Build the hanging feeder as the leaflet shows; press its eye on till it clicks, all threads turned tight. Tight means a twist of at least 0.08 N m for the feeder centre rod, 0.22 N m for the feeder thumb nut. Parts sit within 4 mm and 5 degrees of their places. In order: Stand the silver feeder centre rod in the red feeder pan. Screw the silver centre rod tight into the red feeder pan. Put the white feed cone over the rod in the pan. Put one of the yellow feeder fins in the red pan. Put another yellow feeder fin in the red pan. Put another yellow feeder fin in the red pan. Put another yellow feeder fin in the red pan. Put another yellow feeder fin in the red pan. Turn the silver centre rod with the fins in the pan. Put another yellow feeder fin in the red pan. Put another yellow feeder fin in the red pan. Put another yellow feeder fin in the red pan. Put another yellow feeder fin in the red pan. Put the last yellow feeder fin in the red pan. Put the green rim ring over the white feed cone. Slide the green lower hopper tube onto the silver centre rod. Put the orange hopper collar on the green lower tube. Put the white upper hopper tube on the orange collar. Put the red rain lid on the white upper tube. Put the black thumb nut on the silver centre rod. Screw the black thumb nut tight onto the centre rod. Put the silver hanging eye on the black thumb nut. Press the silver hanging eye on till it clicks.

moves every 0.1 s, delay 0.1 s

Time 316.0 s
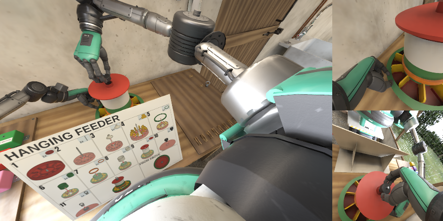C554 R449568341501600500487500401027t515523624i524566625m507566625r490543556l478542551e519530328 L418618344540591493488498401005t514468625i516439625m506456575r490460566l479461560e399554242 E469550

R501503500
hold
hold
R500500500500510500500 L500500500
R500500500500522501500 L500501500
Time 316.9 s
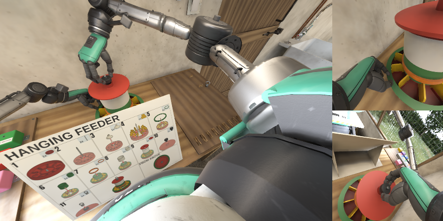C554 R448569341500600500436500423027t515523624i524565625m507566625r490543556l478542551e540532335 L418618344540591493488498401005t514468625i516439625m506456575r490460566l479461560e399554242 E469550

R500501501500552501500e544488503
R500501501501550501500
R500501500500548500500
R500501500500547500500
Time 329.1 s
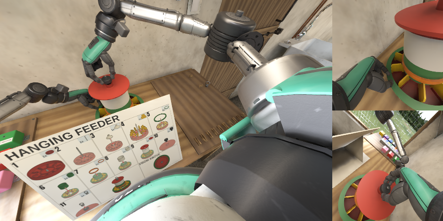C554 R448569341501600501408501460027t514523624i524566626m506566625r490540561l479540555e551528335 L418618344540591493488498401006t515468624i516439625m506456574r490460566l479461560e398554242 E469550

R500500500500547501500e519476497 Lt499501501
R500500500500545501500r500501497l500501498 Lt499500501
R500501500500545501500 Li499499501
R500501500500546501500e490487498
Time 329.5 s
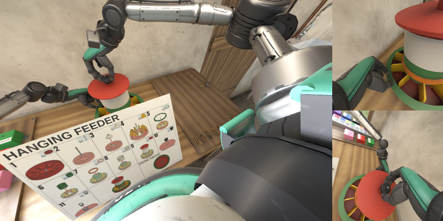C554 R449569341500600500404500529027t513523624i524565626m506566625r491541558l479540553e556518334 L418618344540591493488498401006t516468625i516439625m506456574r490460566l479461560e398554242 E469550

R500500500501548500500t505521494r499501499l500501498
R500500500501550499500
R500500500500552500500e460489495 Lt499500499i500500499
R500500500500553500500r500501499
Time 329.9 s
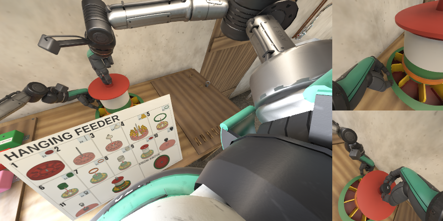C554 R449569342499600500448499586027t514524624i524565626m506566625r490542557l478541551e544514333 L418618344540591493488498401006t515468625i515439626m506456574r490460566l479461560e399554242 E469550

R500500500501552499500e451493489
R500500500501550499500
R500500500501543499500
R500500500500533499500e470498488
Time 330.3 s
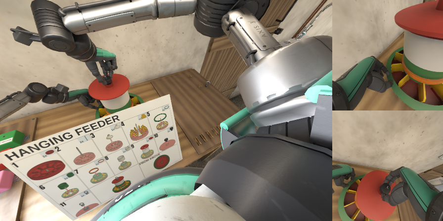C554 R449569342499600502521499598027t514523624i524565626m506566625r490543556l478541551e526514328 L418619344540591493488498401005t515468624i516439625m506456574r490460566l479461560e399554242 E469550

R500500500500521499500
R500500500500509499500
hold
R500500500t504515497i498490498m500493498
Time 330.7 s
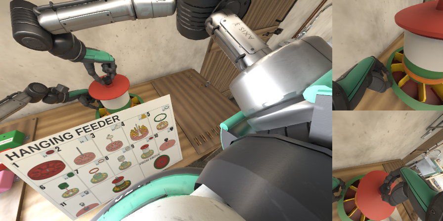C554 R449569342500600502545498589027t514523624i524565626m506566625r490543556l478541551e521513326 L418619344540591493488498401005t515468624i516439625m506456574r490460566l479461560e399554242 E469550

Ri498490497
Rt502508499i499495499m500496499
Rt499500500i500500499m500500499 Lt499499501
R500500500500499500500i500501500m500501500
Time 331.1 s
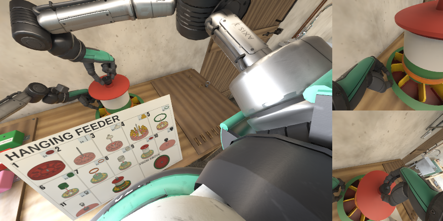C554 R449569342500600502545498589029t514522624i524566626m507567625r490543556l478541551e521513326 L418619344540591493488498401005t515468624i516439625m506456574r490460566l479461560e399554242 E469550

R500500500500498500500t500499500i500501500m500502500
R500500500500493500500t500498500i500502500m500502500
R500500500500485500500t500497500i500502500m500503500 Lt499500499
R500500500500474500500t500495500i500509500m500507500r500500503l500500502
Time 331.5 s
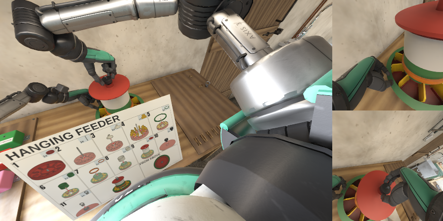C554 R449570342500600502534498594034t514520624i524569626m507569625r490543556l478541551e524513327 L418619344540591493488498401005t515468625i516439625m506456574r490460566l479461560e399554242 E469550

R499500501500463500500t501497500i500507500r500499504l500499503e532494509
R500500500500455500500t501500500r500498507l501498506
R500500499500451500500t501501500l500499503
R500499500500449500500r500500503e546507509
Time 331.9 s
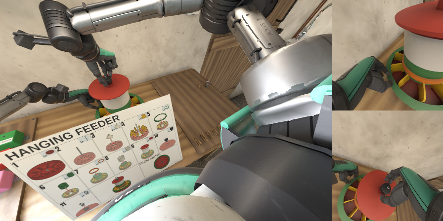C554 R449570342500600502471499596042t515518624i524576626m507575625r490541563l479540556e540512332 L418619344540591493488498401005t515468624i516439625m506456574r490460566l479461560e399554242 E469550

R500500500500448500500r500500502l500500502
R499500500499449501500r500500502
R499500500499451501500e528514503
R500499500500453501500r500500502l500500502
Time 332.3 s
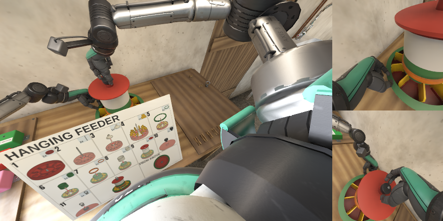C554 R448570342500600501413500549042t515518624i524576626m507575625r490541565l478540558e555518334 L418619344540591493488498401005t515468624i516439625m506456574r490460566l479461560e399554242 E469550

R500499500500454500500
R500501500499455500500
R499500501499452500500l501499501e486530504
R500500501499449500500
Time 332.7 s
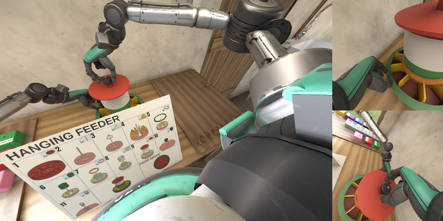C554 R448570341500600501402500480042t515518624i524576626m507575625r490541566l478539559e553527335 L418619344540591493488498401005t515468624i516439625m506456574r490460566l479461560e399554242 E469550

R500501500499448500500
R500500500500448500500
R500500500500450500500
R500499499500454499500e449494488
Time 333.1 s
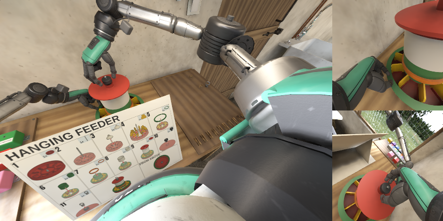C554 R449569341499600500444499417042t515518624i524576626m507575625r490541566l479539560e535533334 L418619344540591493488498401005t515468624i516439625m506456574r490460566l479461560e399554242 E469550

R501499499501462499500
R501499500501473499500
R501500501501485499500 Lt499499501
R500500501
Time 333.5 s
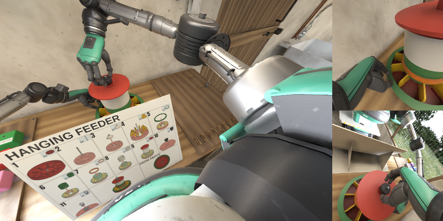C554 R449569341500600500483500401042t515518624i524576626m507575625r490541566l479539560e522531329 L418619344540591493488498401005t515467624i516439625m506456574r490460566l479461560e399554242 E469550

hold
hold
R500500500500501500500t500503500i500496500m500497500
R500500500500502500500t500505500i500494500m500495500 Lt500500499
Rt500505500i500494500m500495500
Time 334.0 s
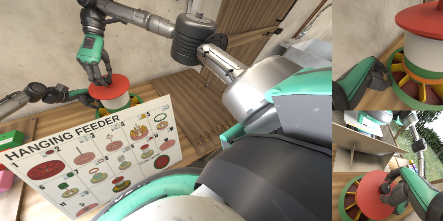C554 R449569341500600500483500402039t515519624i524574626m507574625r490541566l479539560e521531329 L418618344540591493488498401004t515467625i516439625m506456574r490460566l479461560e399554242 E469550

R500500501500501500500t500505500i500493500m500495500
R500499501500502500500t500504500i500493500m500495500 Lt499501500
R500499500500504500500t500499500i500498500m500494500
R500500500500511500500t501507498i499495498m500497498r500500499l500500499
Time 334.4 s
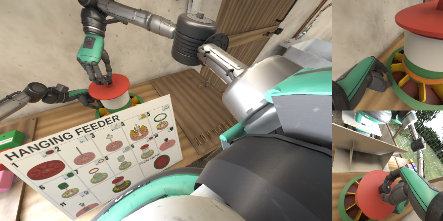C554 R449569341500600500480500402030t515523625i525567626m507569626r490541566l479539560e523531330 L418619344540591493488498401005t515467624i516439625m506456574r490460566l479461560e399554242 E469550

R500500500500521500500t501516496i498492497m499494497r500500497l500500497e527500509
R500500501500533501500t502524494i498489497m499492496l501500497
R500500501500542501500t502522494r500500497
R500500500500549501500i498488497m500491497r500500497l501501497e550496509
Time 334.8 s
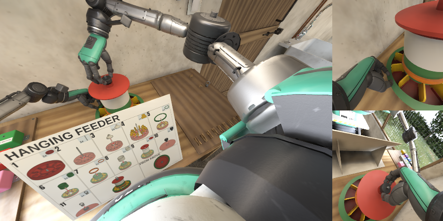C554 R449569341500600500444501417027t515525624i524567626m506568625r490540564l479539557e538532334 L418618344540591493488498401005t515468624i516439625m506456574r490460566l479461560e399554242 E469550

R499500500500552501500m500490497r500500497
R499500500500551501500t503521494r500500497l500500498
R499500500499549501500r500500497l500500498e529481498 Lt500501500
R499501500499547501500
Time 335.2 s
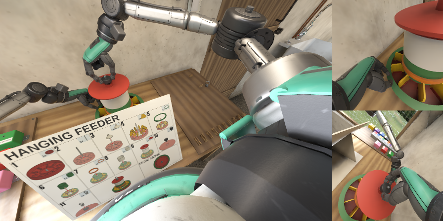C554 R449569341500600501402501478027t514525624i524567626m506568625r490540560l479539554e555526335 L418618344540591493488498401005t514467624i516439625m506456574r490460566l479461560e399554242 E469550

R499501500500546501500r500501497l500501498
R500501500500546500500
R499501501500547500500e487490499
R499501501500549500500r499501499l500501499
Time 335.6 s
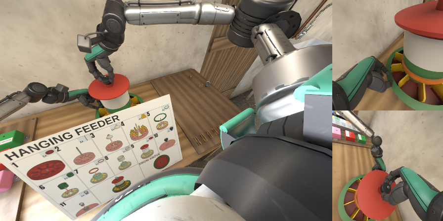C554 R449570342500600501411499546027t514525624i524567626m506568625r490541557l479540552e554518334 L418618344540591493488498401005t515468624i516439625m506456574r490460566l479461560e399554242 E469550

R500501501500551500500
R500500502500553500500e460489495 Lt501501500
R500500502500553500500t504521494r500501499l500501499
R501501501500552499500e453489488
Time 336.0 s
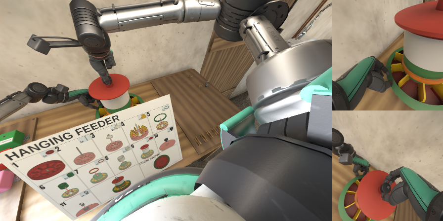C554 R449569342499600501468499595027t514525624i524566626m506567625r490542557l478541551e539515332 L418618344540591493488498401005t515467624i516439625m506456574r490460566l479461560e399554242 E469550

R501501501500550499500 Lt500501501
R501500501500545499500 Li500499501
R501500500500535499500e469503489
R501501500500524499500
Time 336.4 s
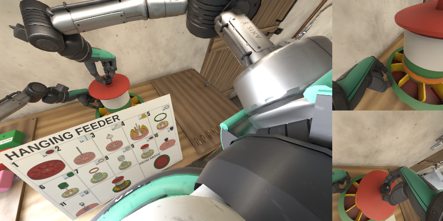C554 R449569342500600502536498593027t515524624i524566626m506567625r490543556l478542550e523514327 L418618344540591493488498401005t516468625i516439625m506456574r490460566l479461560e399554242 E469550

Lt499501500
R501500500499503500500
hold
hold
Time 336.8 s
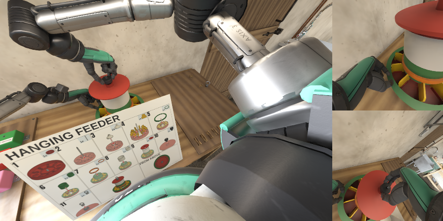C554 R449569342500600502550499587027t515524624i524566626m506567625r490543556l478542550e521514326 L418618344540591493488498401005t516468625i516439626m506456574r490460566l479461560e399554242 E469550

Rt502513497i499493498m500495498 Li499498500
R501500500500499499500t500502500i500499500m500499500 Lt498500500
R501500501500498499500t500499500i500501500m500501500
R501500501500496500500t500499500i500502500m500502500
R500501500500489500500t500499500i500502500m500502500
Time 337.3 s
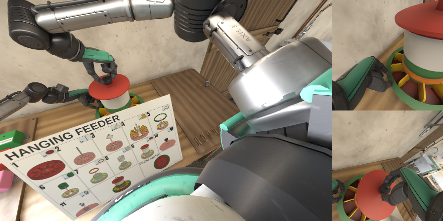C554 R449569342501600501548498588031t515522625i525568626m506568625r490543556l478542550e521514326 L418618344540591493488498401006t515468625i515439625m506456574r490460566l479461560e399554242 E469550

R500501500500479500500t500499500i500503500m500503500
R500500500500467500500t499495500i500507500m500506500r500499502l500499502e527495509
R500499500500458501500i499506500r500499504l500499503 Lt498500499
R500499500500452501500t500498500r500497505l501498506e543499511
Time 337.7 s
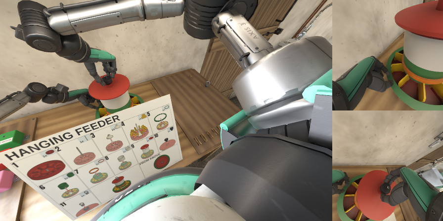C554 R449570342501600502511498599039t515519625i525573626m506573625r490542557l478541552e532513330 L418618344540591493488498401006t515468625i515439625m506456574r490460566l479461560e399554242 E469550

R499500500500448500500r500499506l501499503
R499500499500447500500r500500504l500500502
R499500499500447500500r500501503l501499503e540510505
R500499500499450501500r500500502
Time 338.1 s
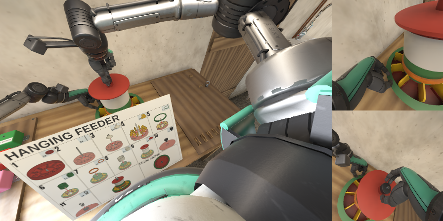C554 R449570342501600501438499579042t515518625i524575626m506575625r490541563l478540556e550516333 L418618344540591493488498401006t514468624i515439625m506456574r490460566l479461560e399554242 E469550

R500499500499453501500r500500502l501499503 Lt500499501
R499499500499454501500l500500502 Lt501499501
R499499501499455501500r500500501
R499499501499455500500 Lt501500500
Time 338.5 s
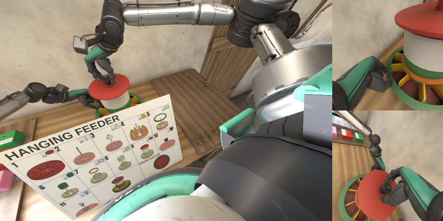C554 R449570341500600501402500518042t515518625i524575626m506575625r490541566l479539559e556523335 L418618344540591493488498401005t514467624i515438625m506456575r490460566l479461560e399554242 E469550

R500500500500452500500e480528504 Li500501500
R500500500500449500500
R500501500500448500500
R499499500500447500500
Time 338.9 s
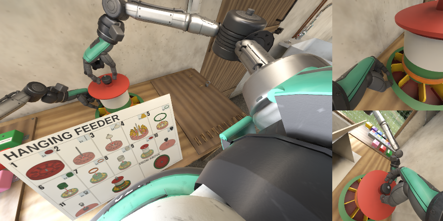C554 R449569341500600500415500447042t515518625i524575626m506575625r490540566l479539560e545532335 L418618344540591493488498401005t515467624i515439625m506456574r490460566l479461560e398554242 E469550

R500500500500449499500e446498490
R500500499500454499500e448490486 Li500499500
R500499499500463499500
R500499500501475499500 Lt500501500
